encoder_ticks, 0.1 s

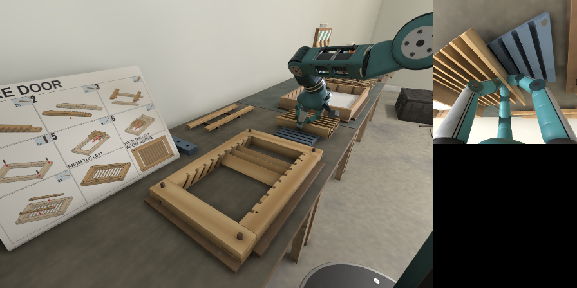R joints 48 14 70 -38 -95 -41, 285 -361 46, 9 -35 -93, 100 3 9, 2, tips 0 -7 151, 12 7 152, -6 3 151. Torso joints 835. Base. Camera 475 393 357, 15 -86 -48, -99 -16 -2
2589,2211,2846,1613,963,1583,2,0,-7,151,12,7,152,-6,3,151,835,0,0,2048

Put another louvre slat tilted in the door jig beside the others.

2584,2204,2914,1633,909,1543,1,0,5,144,-7,-4,140,10,-6,140,835,0,0,2048
